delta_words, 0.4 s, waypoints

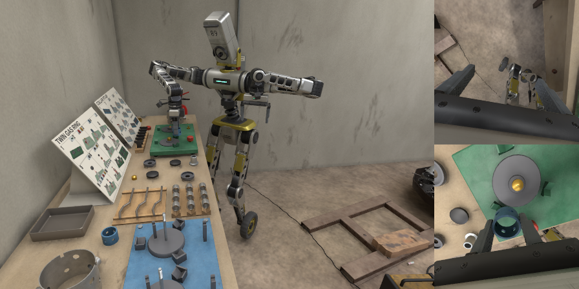R -207 446 1215, 0 100 1, -1 -1 100, 45. L 185 366 1162, 0 100 0, -95 0 31, 110. Base. Camera 571, 0 40 92, 100 -1 0

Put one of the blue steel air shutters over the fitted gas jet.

R up 1 tipaway 0 close 10 L right 1 away 1 tipaway 0 B507500434
